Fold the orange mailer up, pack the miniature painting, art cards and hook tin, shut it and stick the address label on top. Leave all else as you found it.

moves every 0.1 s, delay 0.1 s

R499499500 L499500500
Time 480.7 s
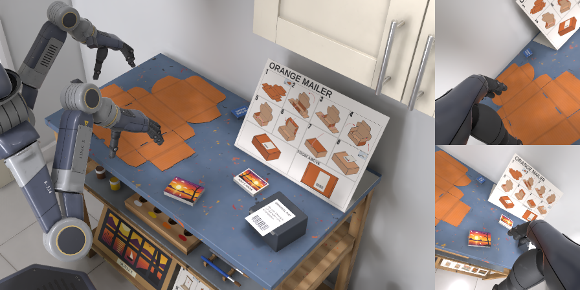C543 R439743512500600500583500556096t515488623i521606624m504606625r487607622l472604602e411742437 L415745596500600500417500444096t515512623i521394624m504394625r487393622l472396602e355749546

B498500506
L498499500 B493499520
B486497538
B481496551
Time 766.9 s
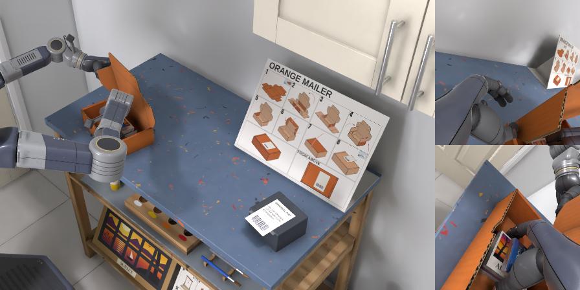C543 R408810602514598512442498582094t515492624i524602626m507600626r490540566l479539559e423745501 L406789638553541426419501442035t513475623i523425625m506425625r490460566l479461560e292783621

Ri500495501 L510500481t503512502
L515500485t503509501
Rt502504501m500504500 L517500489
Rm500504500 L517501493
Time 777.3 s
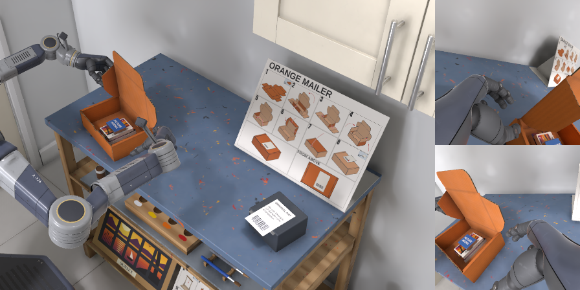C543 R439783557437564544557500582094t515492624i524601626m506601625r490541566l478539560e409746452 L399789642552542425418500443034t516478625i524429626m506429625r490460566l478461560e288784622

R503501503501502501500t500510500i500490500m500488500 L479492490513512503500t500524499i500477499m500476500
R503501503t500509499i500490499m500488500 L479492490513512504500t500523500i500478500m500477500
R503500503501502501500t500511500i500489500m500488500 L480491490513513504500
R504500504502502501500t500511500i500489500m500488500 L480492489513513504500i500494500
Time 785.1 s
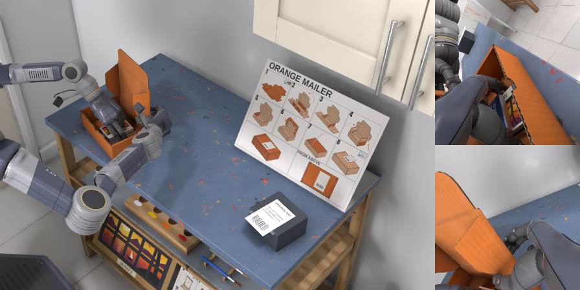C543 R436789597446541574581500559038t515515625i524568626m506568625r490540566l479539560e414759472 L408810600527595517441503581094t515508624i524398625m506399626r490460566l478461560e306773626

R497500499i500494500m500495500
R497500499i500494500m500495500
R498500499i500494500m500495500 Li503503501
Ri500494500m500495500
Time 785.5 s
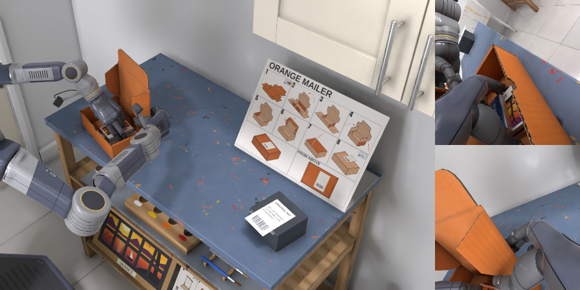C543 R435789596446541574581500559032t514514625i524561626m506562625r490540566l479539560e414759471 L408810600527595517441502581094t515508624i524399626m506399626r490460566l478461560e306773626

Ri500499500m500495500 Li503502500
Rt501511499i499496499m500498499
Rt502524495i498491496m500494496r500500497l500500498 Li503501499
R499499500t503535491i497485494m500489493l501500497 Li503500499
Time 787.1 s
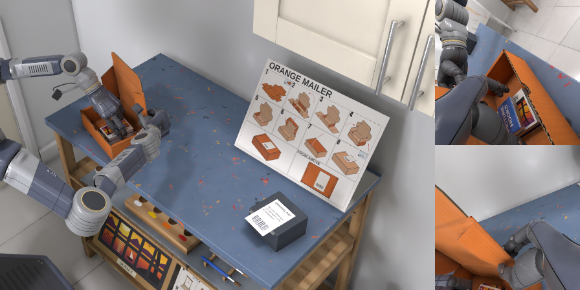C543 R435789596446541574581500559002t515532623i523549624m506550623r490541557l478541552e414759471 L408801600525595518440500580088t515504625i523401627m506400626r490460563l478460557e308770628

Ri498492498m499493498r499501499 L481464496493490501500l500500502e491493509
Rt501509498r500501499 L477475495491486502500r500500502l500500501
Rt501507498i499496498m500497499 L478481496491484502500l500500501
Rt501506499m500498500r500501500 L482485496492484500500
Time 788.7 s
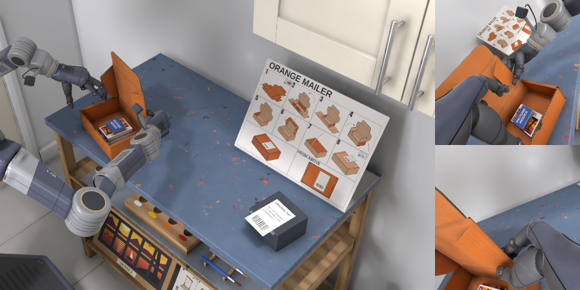C543 R435789596446541574581500559006t515528625i524548625m506550626r490541563l479540557e414759471 L391774594526597500403526498093t515508624i523400626m506399626r490460566l479461560e297776627

hold
Rl501500501
Ri500499500
hold
L498500500
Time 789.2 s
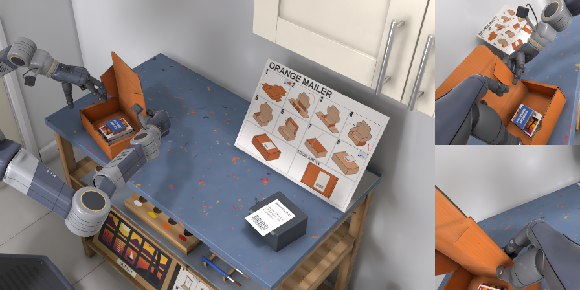C543 R435789596446541574581500559007t515528625i524549625m506550626r490541565l479540558e414759471 L391774595526597500403526498093t515508624i523400626m506399626r490460566l479461560e298776627

hold
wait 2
R499500499t500501500i500499500
R498500497t500501500i500499500
R498499496t500499500i500502500m500501500
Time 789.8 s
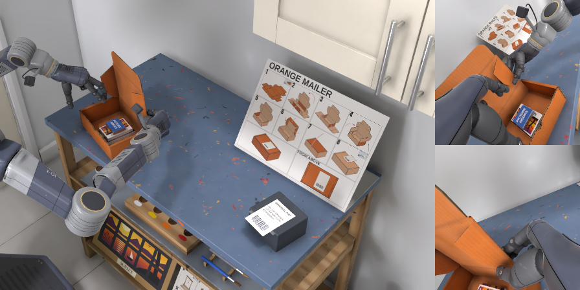C543 R435789596446541574581500559007t515528625i524549625m506550626r490541565l479540559e414759471 L391774595526597501403526498093t515508624i523400626m506399626r490460566l479461560e297776627

R498499496t500497500i501505501m500503500
R499499496t500496500i501506501m500504500
R499499497t500494499i500510499m500512500
R498499497t500489499i500517499m500518499r500500501
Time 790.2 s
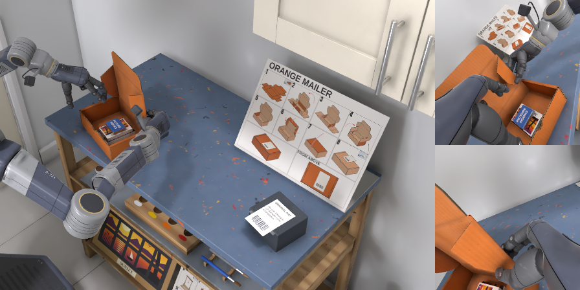C543 R435789594446541574581500559016t515524625i525554626m506554626r490541565l479540559e413759469 L391774595526597500403526498093t515508624i523400626m506399626r490460566l479461560e297776627

R498499497t501489499l500500501
R499499496i499510500
R499500496t501496499m500502500l500499501
R498500497t500501500r500499500
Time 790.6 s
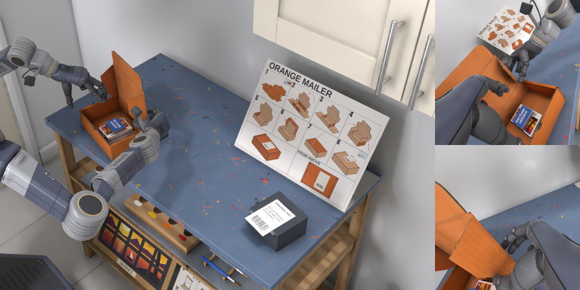C543 R435789593446541574581500559043t515512624i525570625m506571625r490541566l479540559e412759468 L391774595526597500403526498093t515508624i523400626m506399626r490460566l479461560e297776627

R498499496t500504501
R502499493t500504501
R507499489e498500495
R512499483e496501492
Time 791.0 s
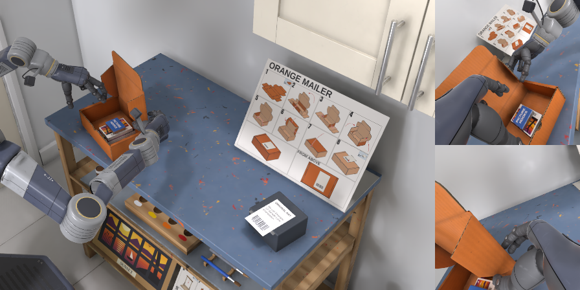C543 R435790591446541574581500559042t515514625i524571625m506571626r490540566l479539560e411760466 L391774595526597500403526498093t515508624i523400626m506399626r490460566l479461560e297776627

R515499478t500503500e494503491
R515499477t500505500e493503491
R513499480t500506500
R507499489t500505500
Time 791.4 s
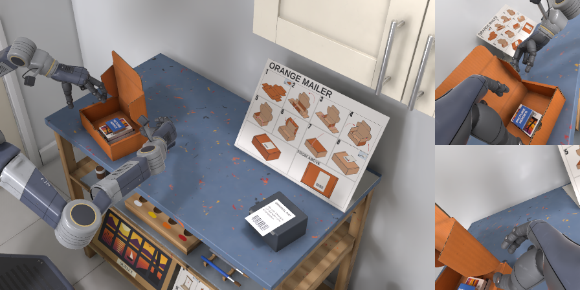C543 R441789582446541574581500559039t515517625i524571625m506571626r490540566l479539560e409761462 L391774595526597500403526498093t515508624i523400626m506399626r490460566l479461560e297776627

hold
hold
hold
hold
hold
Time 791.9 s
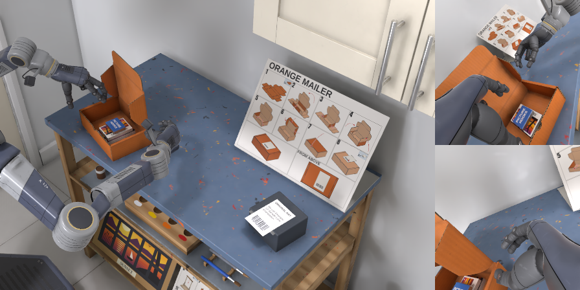C543 R443789579446541574581500559034t515522625i524571625m506571626r490540566l479539560e408761461 L391774595526597501403526498093t515508624i523400626m506399626r490460566l479461560e297776627

R498499500
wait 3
Lt505497501i501496499m500499500
Lt533477501i501487495m500490499r500501505l500500501
Lt556448488i503468482m499478497r498493531l500500514
Lt552423468i503465476m499461487r494453553l493478540
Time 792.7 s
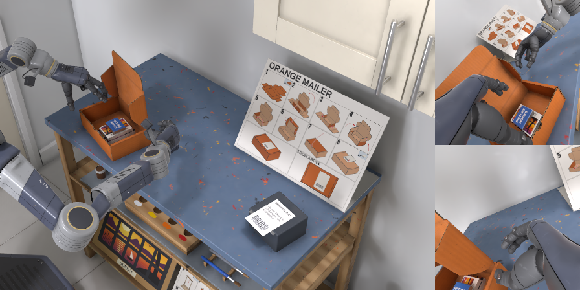C543 R443789579446541574581500559034t515522625i524571625m506571626r490540566l479539560e408761461 L391774595526597501403526498089t535496626i524391623m506393626r490461570l479461561e297776627

Lt516415453i502471476m498465483r490408534l483435536
Lt488437462i501486486m499478486r492409503l481423513
Lt479466479m499490491r500444482l485442489
Lt488489493m500492492l496474484
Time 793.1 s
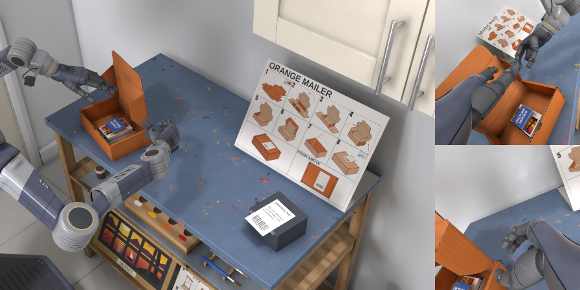C543 R443789579446541574581500559034t515522625i524571625m506571626r490540566l479539560e408761461 L391774595526597500403526498033t567404578i527357598m505354609r481370610l461394598e297776627

Lt492495498r502491491l500491492
R498499500498499500500t500492500i500508500m500508500 L499498499m500496496r500494493l501495495
R497498500495496499500t500484500i500517500m500517500 L501496499500499499500
R497497501493494498500t500476500i500523500m500523500 L503494498500497498500
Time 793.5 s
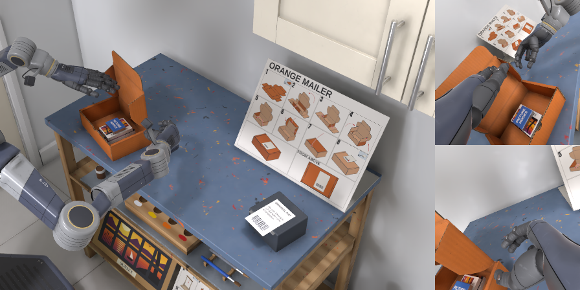C543 R443789579445543572580501560042t515519625i524576626m506576626r490540566l479539560e409760461 L391773594526597501403526498030t556397575i527357597m504347602r483356598l460377586e298776627

R497497501492494498500t500478500i500520500m500521500 L504493497500497498500l500500499
R496497501492494499500i500513499 L505492496501497498500t501500500l501500500
R496497501492494499500 L506491497500496498500
R496497501492494498500i500502500 L506490496500496498500
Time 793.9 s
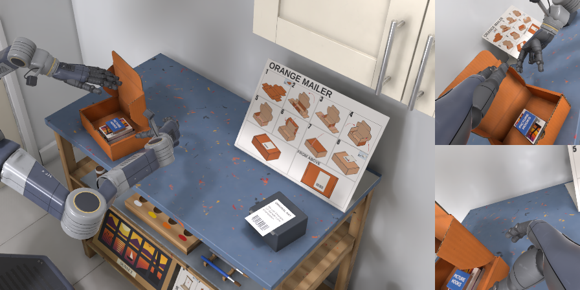C543 R442789579440552561574507567090t515494625i524599625m506599626r490540566l479539560e414752463 L394770593529596502404529493030t557397575i527357597m504347602r482355597l460377585e301775627

R497497501492494498500 L507489496501496498500t497499500
R496497501492494498500 L507488495501496497500
R496497501492494498500 L508488495500495497500
R496497501492494499500e509481514 L508488495500495497500
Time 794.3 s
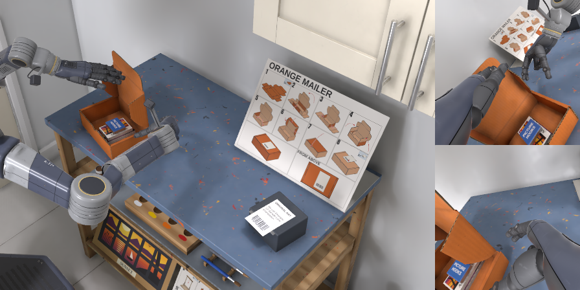C543 R441788579436560548568514572092t515493625i524600626m506600626r490540566l479539560e418744467 L398766591532595505406532487029t554396575i527357597m504347602r482355597l461377585e307772626

R496497501492494499500e508481514 L508488496501495497500t501500500
R496497501492494498500 L508488496501495497500
R496498501492494498500 L508488496500495497500t501500500
R496498501492494498500 L509489498500496497500t501500500
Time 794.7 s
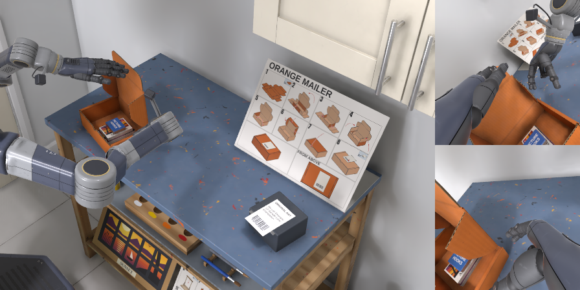C543 R439788579434567534561522576092t515493625i524600626m506600626r490540566l479539560e421736472 L402761589535593508409536480029t555396575i527357597m504347602r482355597l461377585e313769625

R496497501492494498500 L511491501501497498500
R495497502492494499500 L512494503501497498500t501500500
R495498503492494499500 L512496505
R494501505493494498500 L512498507500499499500e503494502
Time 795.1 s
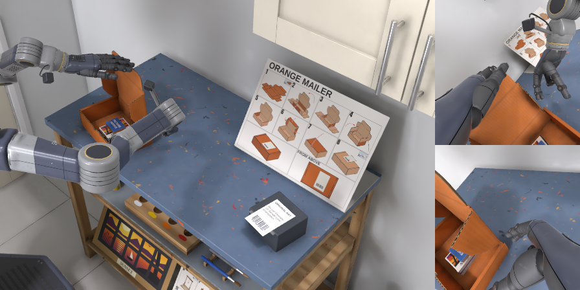C543 R438787579432571520555530578092t515493625i524600626m506600626r490540566l479539560e423730478 L408757590537592511411539476030t557396574i527357597m504347602r482355597l461377585e319766624

R493504508494495498500 L511499508t497499500
R493507510495496499500 L509500508t496499500
R493509512 L508501507t497499500
R493510511 L507501506t501500500
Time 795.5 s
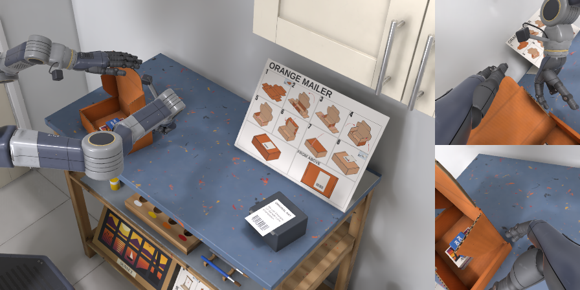C543 R436790583433573509550536579092t515493625i524600626m506600626r490540566l479539560e425728486 L413757594537592511411539475029t554396574i527357597m504347602r482355597l461377585e320764624

R492508508e501503509 L505501505
R492506506e500499506 L503503503
R493504504e500500504 L500504501t501500500
R493503503e500503503 L499504500
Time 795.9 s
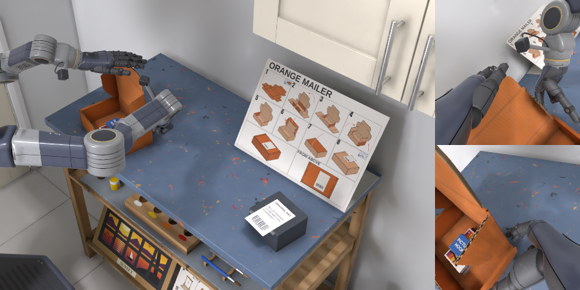C543 R433794586433573509550536579092t515493625i524600626m506600626r490540566l479539560e425729490 L416759596537592511411539475029t556396574i527357597m504347602r482355597l461377585e320764624

R493503502 L498505499
R494501502 L499505500t497499500
L501505502t496499500
L499506500500500499500t497499500
